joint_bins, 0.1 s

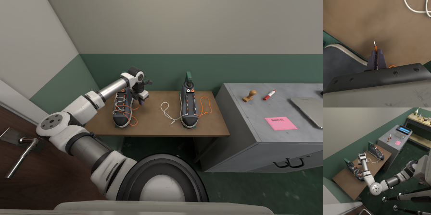R joints -68 89 91 104 93 88 0, 728 145 61, 4 2 -100, -58 -81 -4, 5. Torso joints 616. Base. Camera 246 1 603, 63 1 -77, 1 -100 0

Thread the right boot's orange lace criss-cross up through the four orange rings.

123 131 123 132 123 130 96 0 128 128 128 128
